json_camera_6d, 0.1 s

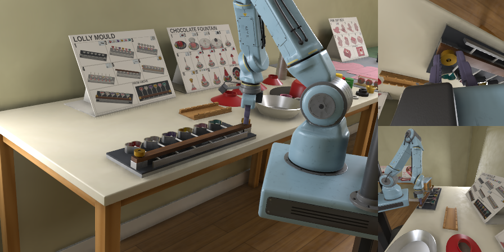R 193 -29 1467, -7 94 35, -17 33 -93, 27. Base. Camera 1303, 7 -94 -34
{"arm": {"position": [0.193, -0.029, 1.467], "rotation": [0.983, 0.124, -0.139, -0.173, 0.329, -0.928], "gripper": 0.027}, "base": [0.000, 0.000, 0.000]}

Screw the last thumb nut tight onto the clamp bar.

{"arm": {"position": [0.197, -0.027, 1.464], "rotation": [0.798, 0.261, -0.543, -0.598, 0.236, -0.766], "gripper": 0.021}, "base": [0.000, 0.000, 0.000]}
